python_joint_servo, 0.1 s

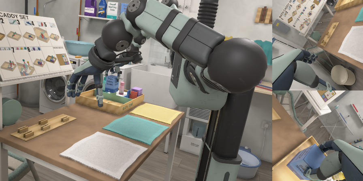R joints 170 34 -31 131 8 14 -25, 392 -430 190, -1 0 -100, 93 -38 0, 49, tips 13 8 105, 20 70 105, 5 70 105, -8 36 47. L joints 142 79 65 125 68 -17 -76, 408 277 284, 0 0 -100, -76 64 0, 81, tips 13 10 103, 18 -89 104, 3 -89 105, -11 -90 102. Torso joints 753. Base. Camera 309 889 480, -4 -97 -25, -99 1 12
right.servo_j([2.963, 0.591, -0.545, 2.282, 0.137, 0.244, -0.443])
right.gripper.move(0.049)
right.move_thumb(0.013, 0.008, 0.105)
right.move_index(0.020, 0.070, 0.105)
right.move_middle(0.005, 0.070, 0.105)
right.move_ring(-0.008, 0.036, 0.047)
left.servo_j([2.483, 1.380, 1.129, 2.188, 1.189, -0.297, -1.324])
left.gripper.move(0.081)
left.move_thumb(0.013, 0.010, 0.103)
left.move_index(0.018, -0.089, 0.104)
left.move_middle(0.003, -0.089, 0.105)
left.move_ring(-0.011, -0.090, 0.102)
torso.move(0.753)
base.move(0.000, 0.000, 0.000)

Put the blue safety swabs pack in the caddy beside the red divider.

right.servo_j([2.964, 0.538, -0.740, 2.254, -0.053, 0.193, -0.525])
right.gripper.move(0.034)
right.move_thumb(0.015, 0.032, 0.100)
right.move_index(0.019, 0.057, 0.103)
right.move_middle(0.005, 0.057, 0.102)
right.move_ring(-0.008, 0.036, 0.046)
left.servo_j([2.482, 1.380, 1.128, 2.186, 1.188, -0.297, -1.325])
